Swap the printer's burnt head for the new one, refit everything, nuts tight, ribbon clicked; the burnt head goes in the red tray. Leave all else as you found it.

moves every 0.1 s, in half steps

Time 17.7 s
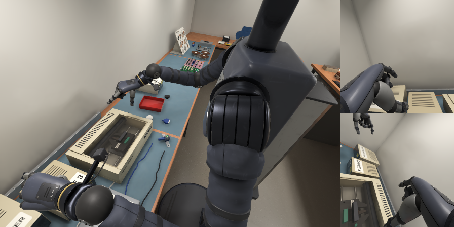C540 R452625405462592493422464449072t515488623i516605624m506544574r490540567l479539559e554612463 L426620306452575544586550508048t515496624i515410626m506457574r490460566l478461559e542626266

R503576455551458515500 L513580576459528515500
R505576456551458515500 L523578574459530515500
R508574458549458516500 L531574572461532516500
R511568461545458517500 L536570568466532517500
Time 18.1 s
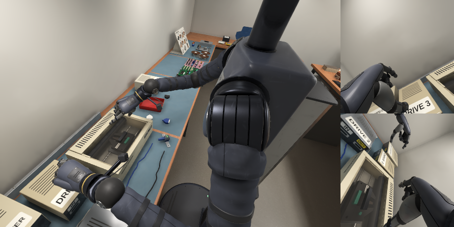C540 R453640397452587512444480420072t515488623i516605624m506544574r490540567l479539559e550612461 L430636320451581532578557476048t515496624i515410626m506457574r490460566l478461559e543625264

R514564464543460516500 L539568565467532516500
R513550473533466513500 L535554552474528512500
R507534483521478508500 L523536535483518507500
R504518492512488505500 L512516517490508503500
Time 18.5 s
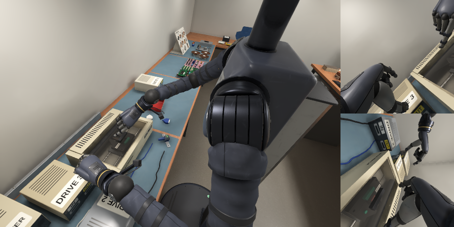C540 R455651391440577520468499405072t515488623i516605624m506544574r490540567l479539559e547612460 L438648332448582525565557449048t515496624i515410626m506457574r490460566l478461559e543623261

R501506497 L504506507498504501500
R500500500 L501500502
hold
hold
hold
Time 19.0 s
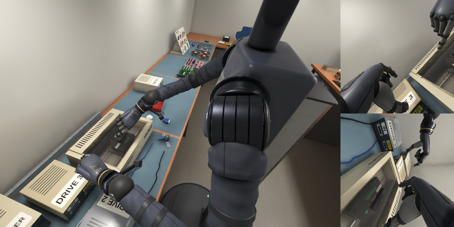C540 R455652391439577520469500405072t515488623i516605624m506544574r490540567l479539559e547611460 L438648332449582526564557448048t515496624i515410626m506457574r490460566l478461559e542623261

R502510499t500505501i500496501
R502524499
R502536499i500495501
R502544499t500506501i500494501r500500499
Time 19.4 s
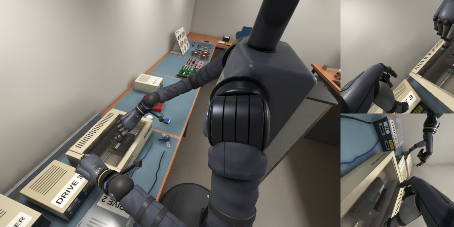C540 R455656391439577520469500405065t515493624i516601625m506544574r490540567l479539559e548613459 L438648332449582526564557448048t515496624i515410626m506457574r490460566l478461559e542623261

R500538500t500502500i500498500
R500526500
R501514502
Ri499500500
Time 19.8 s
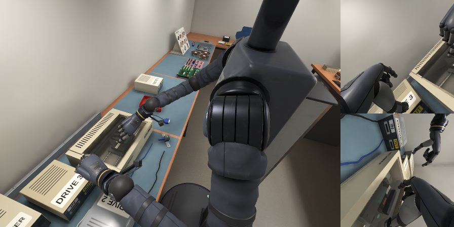C540 R455663391439577520469500405061t515495624i516599625m506544574r490540566l479539559e549615457 L438648332449582526564557449048t515496624i515410626m506457574r490460566l478461559e542623261

hold
hold
hold
R500506500t500506500i500495500
R500512500i500494500
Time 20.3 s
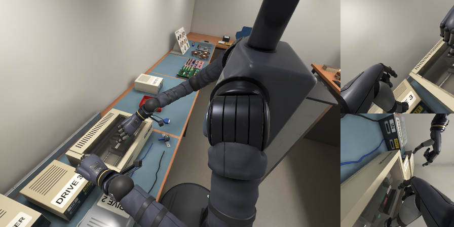C540 R455664391439577520469500405057t515498624i515595625m506544574r490540566l479539559e549615457 L438648332449582526564557449048t515496624i515410626m506457574r490460566l478461559e542623261

R502516499t500506500i500495500
R499514498t499506500i500495500
R499508498t499506500i500494500
Rt500506500
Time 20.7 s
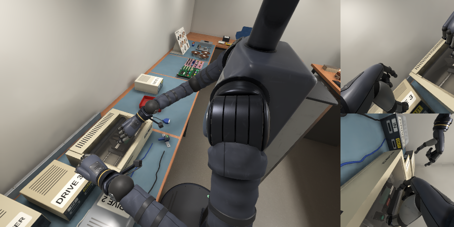C540 R455666391439577520469500405048t515504624i515589625m506544574r490540566l479539559e550615456 L438648332449582526564557449048t515496624i515410626m506457574r490460566l478461559e542623261

Rt500505500i500494500
Rt500503500i500497500
Rt501510500i501489500m500500498r500501498l500500499
Rt501518500i501483500m500500497r500500497l500500497
Rt501520499i502480499m500500497
Rt501521499i502480499m500500497r500500497
Rm500500497r500500497l501501498
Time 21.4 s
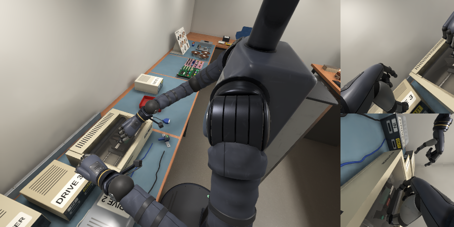C540 R455666391439577520469500405043t515507624i515586625m506544570r490540562l479540556e550615456 L438648332449582526564557449048t515496624i515410626m506457574r490460566l478461559e542623261

R500494500m500500497l501501498
R500486500m500500497r500500497l501501498
R500476500t500520498m500500497l500500498
R500470500
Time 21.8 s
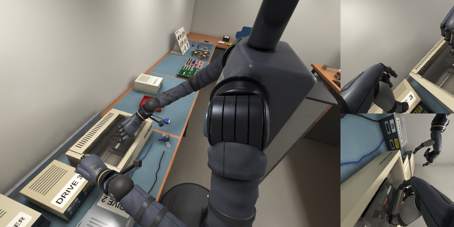C540 R455663391439577520469500405043t515507625i516587626m506544567r490540559l479540554e549615457 L438648332449582526564557449048t515496624i515410626m506457574r490460566l478461559e542623261

R503468503m500500497r500501498l500500498
R512472511
R537478532
R564480557m500501498r500501498l500501499
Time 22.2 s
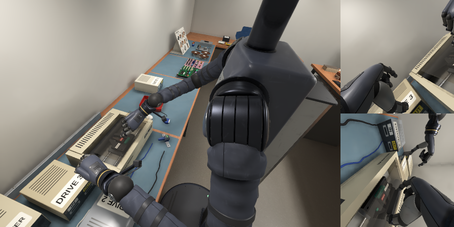C540 R459658394439577520469500405043t515507624i516587626m506544564r490541558l479541552e552612462 L438648332449582526564557449048t515496624i515410626m506457574r490460566l478461559e542623261

R583486577
R594492586500502500500
R596496587t501520498i500479498r499502499
R595498588
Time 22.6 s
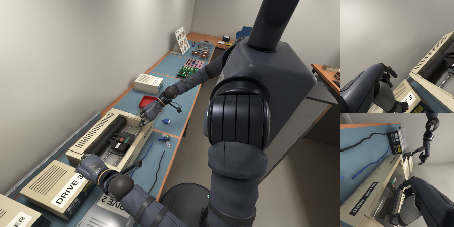C540 R481655415439577520468500405043t515507624i515587625m506545563r490543556l478542551e573602477 L438648332449582526564557448048t515496624i515410626m506457574r490460566l478461559e542623261

R593498588
R593498590500502500500
R590498593
R589500596
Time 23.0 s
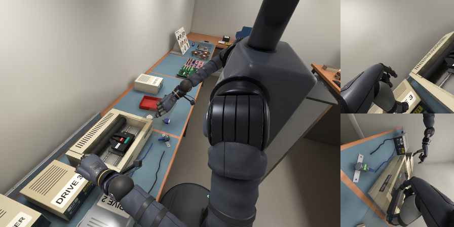C540 R501655435439576521467499406043t516507624i515587625m506545563r490543556l478542551e593581486 L438648332449582526564557449048t515496624i515410626m506457574r490460566l478461559e542623260

R584502600500502500500
R578502603
R574502609502502499500
R571502614
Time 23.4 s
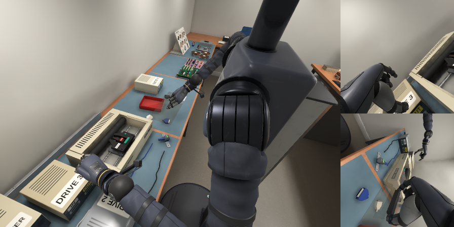C540 R517655456439576522466500406043t516507624i515586625m506545563r490543556l478542551e603559489 L438648332449582526564557449048t515496624i515410626m506457574r490460566l478461559e542623261

R567504615499502498500
R562506617
R557506616500502500500
R555506615t499520498i502479498
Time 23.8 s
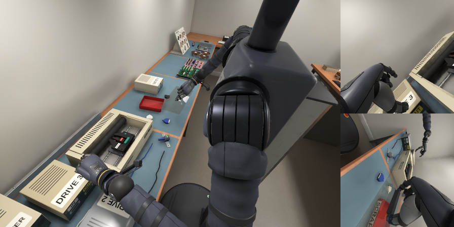C540 R533657485440577522465499407043t516507624i515586625m506545563r490543556l478542551e606551488 L438648332449582526564557449048t515496624i515410626m506457574r490460566l478461559e542623261

R549512610
R543526598
R529556564
R514586531
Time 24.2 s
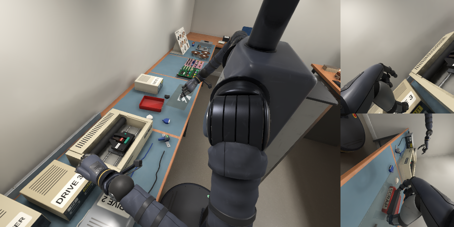C540 R541666503440577522465499406044t514507624i515586625m506545563r490543556l478542551e604557488 L438648332449582526564557449048t515496624i515410626m506457574r490460566l478461559e542623261

R503600510
R499600503502502499500
R499580498e470574491
R499556498
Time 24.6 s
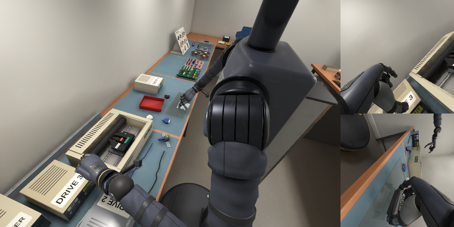C540 R541686504440577522464499407044t514507624i515586625m506545563r490543556l478542551e598577487 L438648332449582526564557448048t515496624i515410626m506457574r490460566l478461559e542623261

R500532500
R502518499
R500506500
hold
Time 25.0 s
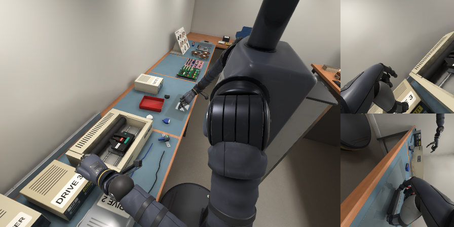C540 R541689504440577523464500407044t514507624i515586625m506545563r490543556l478542551e596582485 L438648332449582526564557448048t515496624i515410626m506457574r490460566l478461559e542623261

hold
Rt500516499i501485499
Rt500505500i500495500
Rt500499500i500501500
Rt500498500i500502500
Rt500497500i500503500
Rt500496500i500504500
Rt500490500i500510500m500499505r500498504l500499502
Rt500492500i500508500m500498507r500499503l501498505
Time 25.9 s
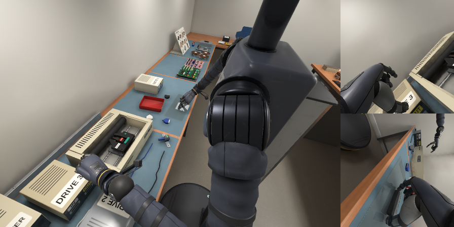C540 R541689504440577523464500407053t515501624i515593625m506545564r490543556l478541552e596582485 L438648332449582526564557449048t515496624i515410626m506457574r490460566l478461559e542623261

Rm500499508r500498507l500499504
Rm500500506r500500504
Rm500500505l500500502
Rr500500502
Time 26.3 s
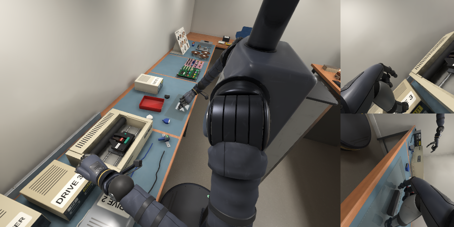C540 R541689504440577523464500407061t515495624i515598625m506544572r490541562l478540556e596582485 L438648332449582526564557449048t515496624i515410626m506457574r490460566l478461559e542623261

Rr500500502
Rr500500502l500500502
Rr500500502
R500498500 L501500502t500499500i500499500
R500488500r500499501l501500501 L505496511494506500500t500491500i500507500m500500499r500500499
R500476500r500499501 L511492528487514500500t500499500i500501500m500499500r500501500
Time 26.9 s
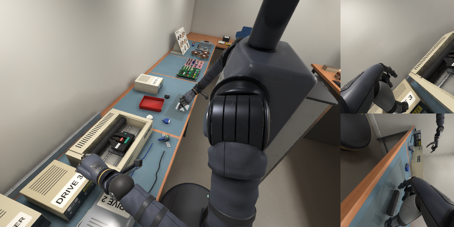C540 R541689504440577523464500407060t515495624i515598625m506543574r490541565l478540559e596581486 L438648333449582526564556448048t515496624i515410626m506457574r490460566l478461559e542623260

R500454500l501499501 L517488553479528498500t500490500i500509500m500500499r500500499
R497432499 L526486578471540494500t500504500i500497500m500500501r500500501
R491416499496502499500 L531488587467548494500
R484408495493506498500 L532494590467552494500e383478507
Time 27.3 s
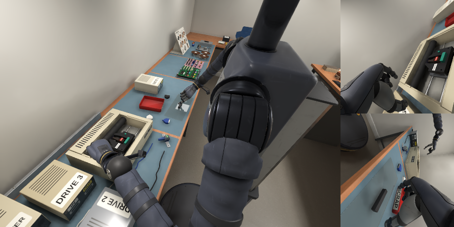C540 R540675503441577523463499407060t515495624i515598625m506543574r490540566l479539560e601568488 L444646349458588521546541421043t515493624i515413626m506456574r490460566l478461559e524619257

R470398491488510495500 L534502594468554491500
R460392485484512495500 L536510596470556491500
R446402481481516493500 L536518594472556490500
R431422473476522491500 L534528594474556489500
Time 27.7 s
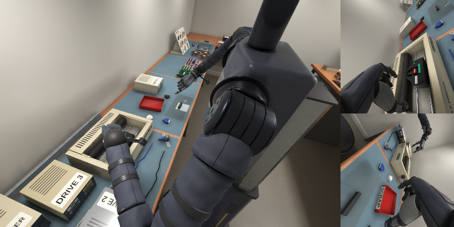C540 R531652500446582520454491412060t515495624i515598625m506543574r490540566l479539560e606551488 L452648369470595513511517402047t515495624i515411626m506456575r490460567l478461559e500616267

R410452461470530491500 L531536593476554489500
R397478451466538492500 L530540589479552488500
R395494439467540494500 L524544570484542490500
R398498429470540499500 L517544547489528493500
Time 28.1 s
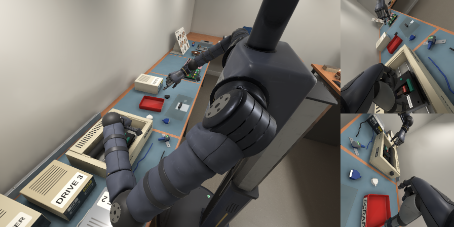C540 R511646489456589512432476431060t515495624i515598625m506543574r490540566l479539560e603555489 L459657387482598506474502403047t515495624i515411626m506456575r490460567l478461559e487615287

R404498421474542504500 L511532522
R414496418477540507500 L503518503500504500500
R436498428482532508500 L501508496
R460504445487522506500
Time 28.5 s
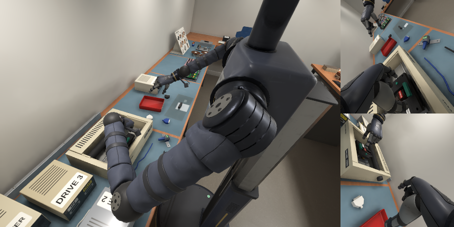C540 R492645472455589509417463458060t515495624i515598625m506543574r490540566l479539560e599569488 L460662389483598505468500405047t515495624i515411626m506456575r490460567l478461559e486615292

R470504459489518505500 L501500502
R472502463490518507500 L501500502
R467502454488522510500
R457508430484530517500e515648414
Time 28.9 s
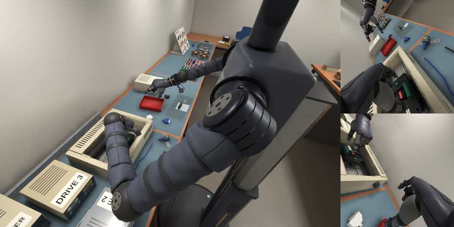C540 R485646463452588508414456474060t515495624i515598625m506543574r490540566l479539560e602588481 L460662390483598505468500405047t515495624i515411626m506456575r490460567l478461559e486616292

R455510416483534520500e510660384
R465512435486528517500e501624391
R479510460491518511500e498576419
R490508482e500536458
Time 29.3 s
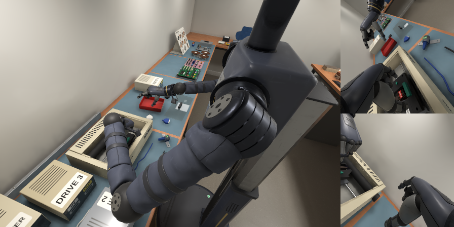C540 R477648449444582510417444497060t515495624i515598625m506543574r490540566l479539560e603614460 L460662389483598506468500405047t515495624i515411626m506456575r490460567l478461559e486615292

R496502495499502503500e500510485
Re499502498
hold
L500502500t500495500i500503500
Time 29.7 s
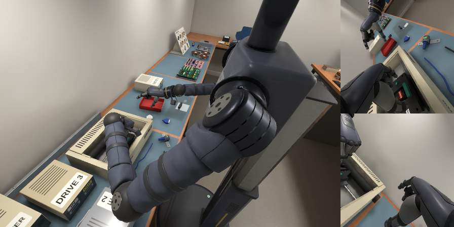C540 R477649449444582510418443498060t515495624i515598625m506543574r490540566l479539560e603616458 L460662390483598505468500405047t515495624i515411626m506456575r490460567l478461559e486616292

L500512500
L500524500t500495500
L500532500t500496500i500503500
L500532500t500496500i500503500
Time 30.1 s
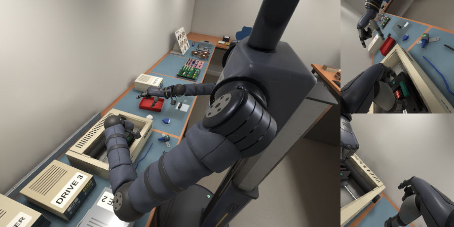C540 R477649449444582510418443498060t515495624i515598625m506543574r490540566l479539560e603616458 L460667390483598505468500405040t515490624i515414626m506456575r490460567l478461559e487617292

R500500500 L500526500t500496500i500503500
L500518500t500497500i500504500
L500510500t500497500
Lt500497500i500504500
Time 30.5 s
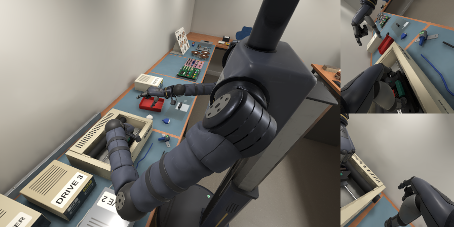C540 R477649448444582510418443498060t515495624i515598625m506543574r490540566l479539560e603616458 L460671390483598506468500405034t515486624i515418626m506456575r490460567l478461559e489618293

Lt500497500i500504500
Lt500497500i500505500
R500500500 Lt500496500i500505500
Li500505500
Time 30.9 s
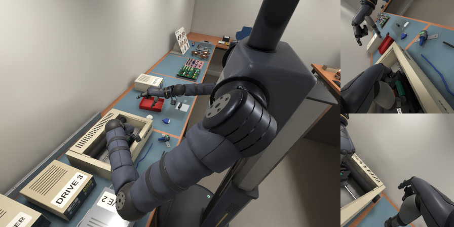C540 R477649449443582510418443498060t515495624i515598625m506543574r490540566l479539560e603616458 L460671390483598506468500405029t515483624i515422626m506456575r490460567l478461559e489618293

Lt500501500i500506500
Li500507500
Li500507500
Lt500498500i500504499r500500499
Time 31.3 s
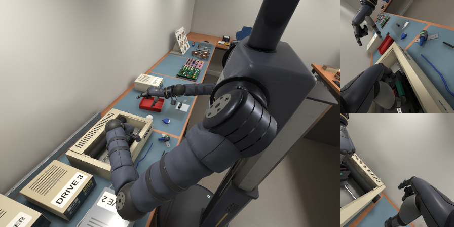C540 R477649449443582510418443498060t515495624i515598625m506543574r490540566l479539560e603616458 L460671390483598506468500405027t515484624i515426626m506456575r490460567l478461559e489618293

Lt501487498i502514497m500500498r500500498l501500499
Lt502476495i504523493m500500497r500500497l501500497
Lt502471492i504529490r500500497
Lm500500497r500500497
Lt502472492i504529490m500500497r500500497l501500498
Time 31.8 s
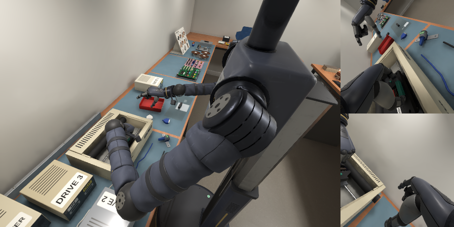C540 R477649449444582510418443498060t515495624i515598625m506543574r490540566l479539560e603616458 L460671390483598506468500405023t515480624i514428625m506456571r490460563l479461556e489618293

Li505529491m500500497r500500497l501499498
Lt502476494i504525493m500500497r500500497l500499498
Lt501485497i502517496m500500497r500500497l500500498
Lm500500497l500500498
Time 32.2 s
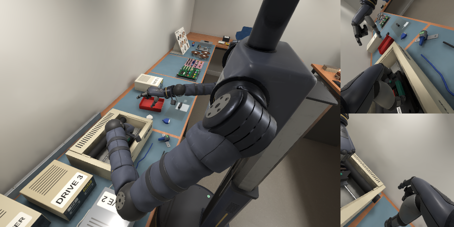C540 R477649449443582510418443498060t515495624i515598625m506543574r490540566l479539560e603616458 L460671390483598506468500405024t515480624i514428625m506456567r490460560l479460554e489618293

Lt501488498i502515497m500500497r500499497l500499498
L497496499m500500497l500499498
L497492499t501484497i503518496
L497488499t501481496i503521495m500499498r499499499l500499499
